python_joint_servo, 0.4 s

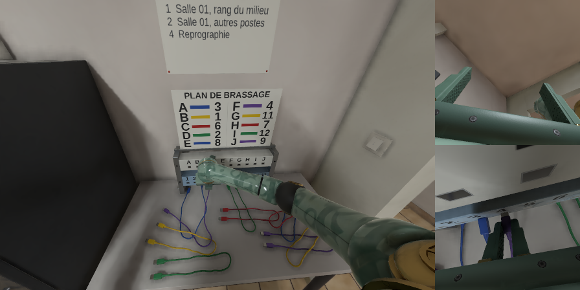R joints 55 25 -60 75 56 -92 92, 608 -216 913, 44 -17 -88, -36 -93 0, 13. L joints -19 14 25 133 -143 -79 -82, 218 349 1302, 0 -14 99, -90 -44 -6, 110. Torso joints 407. Base. Head -25 32. Camera 124 -37 1467, 77 -36 -53, -42 -91 0
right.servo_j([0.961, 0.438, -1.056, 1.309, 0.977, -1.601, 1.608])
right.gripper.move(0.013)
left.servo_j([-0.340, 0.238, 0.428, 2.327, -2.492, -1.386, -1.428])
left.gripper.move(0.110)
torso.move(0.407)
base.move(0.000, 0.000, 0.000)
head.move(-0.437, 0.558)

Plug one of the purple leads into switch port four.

right.servo_j([0.983, 0.419, -1.054, 1.235, 0.961, -1.551, 1.556])
right.gripper.move(0.000)
left.servo_j([-0.333, 0.240, 0.422, 2.322, -2.497, -1.381, -1.432])
